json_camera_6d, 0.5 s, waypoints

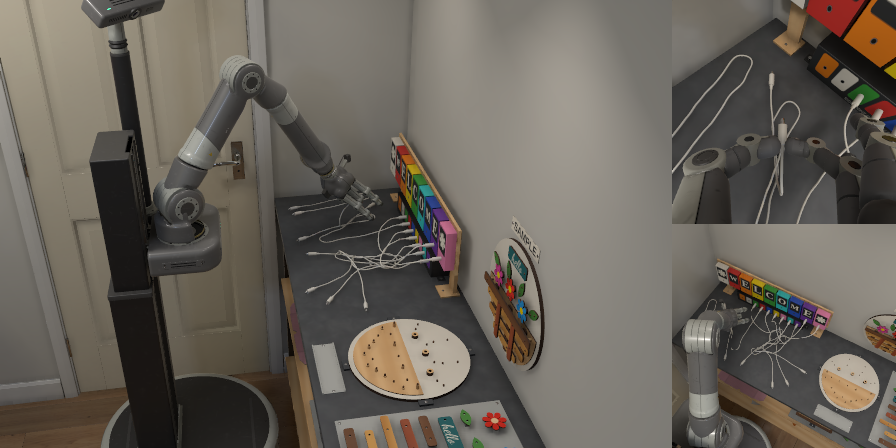R 56 -73 2532, 44 52 73, 74 25 -63, 4, tips 0 -16 158, 30 95 176, 0 11 161, -30 95 176. Base. Camera 2144, -1 -86 -50
{"arm": {"position": [0.056, -0.073, 2.532], "rotation": [0.506, -0.816, 0.280, 0.741, 0.245, -0.625], "gripper": 0.004, "thumb": [0.000, -0.016, 0.158], "index": [0.030, 0.095, 0.176], "middle": [0.000, 0.011, 0.161], "ring": [-0.030, 0.095, 0.176]}, "base": [0.000, 0.000, 0.000]}

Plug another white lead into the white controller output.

{"arm": {"position": [0.133, -0.055, 2.544], "rotation": [0.786, -0.616, -0.046, 0.257, 0.394, -0.882], "gripper": 0.000, "thumb": [0.000, 0.004, 0.144], "index": [0.030, 0.094, 0.176], "middle": [0.000, -0.019, 0.138], "ring": [-0.030, 0.095, 0.176]}, "base": [0.000, 0.000, 0.000]}
